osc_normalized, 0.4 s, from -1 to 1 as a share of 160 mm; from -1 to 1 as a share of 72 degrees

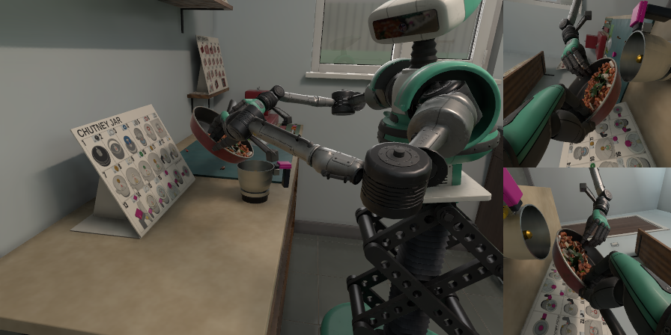R 574 -90 998, 68 36 -64, -16 92 35, 0, tips 16 41 124, 21 53 126, 5 53 125, -13 55 121, -27 53 108. L 578 118 997, 70 -33 -64, 14 94 -32, 0, tips 15 -40 124, 21 -52 126, 2 -52 125, -12 -55 120, -27 -58 109. Base. Camera 333 1005 1244, 16 -94 -32, -98 -17 3

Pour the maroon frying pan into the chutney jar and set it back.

[-0.008, -0.005, 0.015, 0.002, -0.033, -0.005, 1.00, 0.000, 0.000, 0.000, 0.000, 0.000, 0.000, 0.000, 0.000, 0.000, 0.000, 0.000, 0.000, 0.000, 0.000, 0.000, -0.020, 0.001, 0.010, 0.002, -0.033, -0.001, 1.00, 0.000, 0.000, 0.000, 0.000, 0.000, 0.000, 0.000, 0.000, 0.000, 0.000, 0.000, 0.000, 0.000, 0.000, 0.000, 0.000, 0.000, 0.000]
